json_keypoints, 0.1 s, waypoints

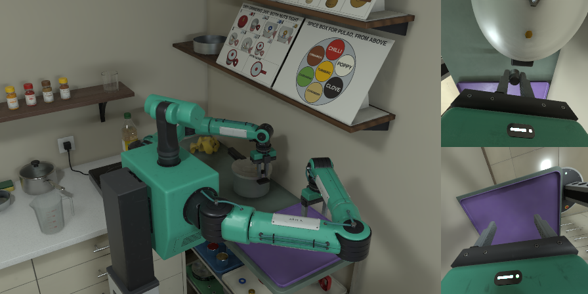R 519 -260 1115, -1 0 -100, -99 16 1, 85. L 628 159 1060, 0 0 -100, 96 -26 0, 23. Base. Camera -579 -1161 2109, 53 72 -46, 81 -59 0
{"right": {"points": [520.5, -260.0, 1234.9, 571.2, -268.5, 1114.5, 467.7, -251.6, 1115.3]}, "left": {"points": [627.6, 159.3, 1180.2, 648.7, 153.5, 1060.3, 607.3, 164.7, 1060.1]}, "base": [0.0, 0.0, 0.000]}

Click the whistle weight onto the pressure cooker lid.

{"right": {"points": [520.5, -260.7, 1234.6, 571.3, -269.2, 1114.2, 467.8, -252.3, 1115.1]}, "left": {"points": [635.1, 187.7, 1191.4, 646.3, 185.4, 1071.5, 626.9, 190.6, 1071.3]}}
